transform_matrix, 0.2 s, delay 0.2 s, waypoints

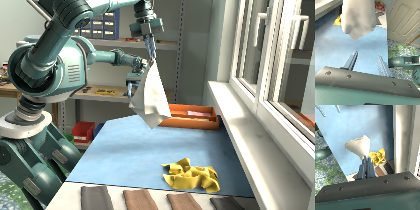R 435 -120 1108, 25 1 -97, 97 -1 25, 2. L 362 77 904, 6 -85 -53, -100 -6 0, 55. Base. Camera 521 -1224 1242, -5 96 -28, 100 7 6
right matrix: 0.006 0.969 0.248 0.435 1.000 -0.007 0.005 -0.120 0.007 0.248 -0.969 1.108; gripper: 0.002
left matrix: 0.030 -0.998 0.056 0.362 -0.527 -0.064 -0.848 0.077 0.850 -0.004 -0.527 0.904; gripper: 0.055
base: 0.000 0.000 0.000

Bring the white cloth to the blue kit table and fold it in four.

right matrix: 0.005 0.969 0.249 0.435 1.000 -0.007 0.005 -0.120 0.007 0.249 -0.969 1.108
